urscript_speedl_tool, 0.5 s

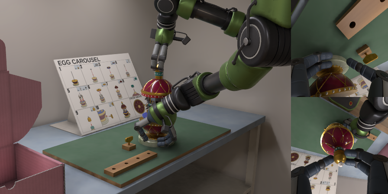R 46 167 1126, -15 99 -6, -19 -8 -98, 21, tips 0 -20 129, 12 19 131, -12 17 130. L 31 390 1058, -25 92 31, -97 -23 -8, 30, tips 0 24 130, 12 -23 130, -12 -23 131. Base. Camera 422, 1 22 98, 100 -3 0

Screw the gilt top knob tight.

speedl(in_tool([-0.001, -0.001, -0.001, -0.05, 0.03, -0.37]), a=5) # right
rq_move(200) # right
set_thumb([0.000, -0.003, 0.000]) # right
set_index([0.000, 0.002, 0.000]) # right
set_middle([0.000, 0.005, 0.001]) # right
speedl(in_tool([0.000, 0.000, 0.000, 0.00, 0.00, 0.00]), a=5) # left
rq_move(179) # left
set_thumb([0.000, 0.000, 0.000]) # left
set_index([0.000, 0.000, 0.000]) # left
set_middle([0.000, 0.000, 0.000]) # left
set_base([0.000, 0.000, 0.000])
